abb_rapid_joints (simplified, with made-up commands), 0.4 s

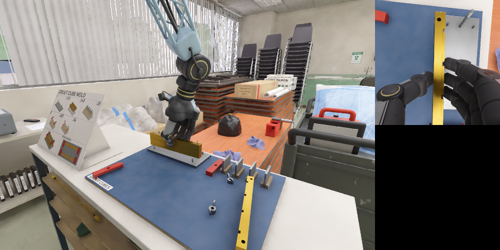R joints 1 41 7 102 25 40 -28, 724 135 964, -3 34 -94, 98 20 4, 12, tips 0 -17 175, 30 18 178, 0 18 178, -30 18 178. Torso joints 580. Camera 338 -356 1220, 65 70 -31, 73 -68 -2
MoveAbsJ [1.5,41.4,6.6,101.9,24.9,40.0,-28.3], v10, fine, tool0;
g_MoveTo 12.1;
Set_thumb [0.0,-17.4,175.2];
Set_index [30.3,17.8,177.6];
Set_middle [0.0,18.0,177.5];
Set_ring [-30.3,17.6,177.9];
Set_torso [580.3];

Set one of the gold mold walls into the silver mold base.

MoveAbsJ [-1.4,43.2,6.2,99.2,25.5,39.0,-24.4], v100, fine, tool0;
g_MoveTo 0.3;
Set_thumb [0.0,4.4,164.1];
Set_index [30.3,6.1,173.5];
Set_middle [0.0,6.2,173.0];
Set_ring [-30.3,5.6,173.7];
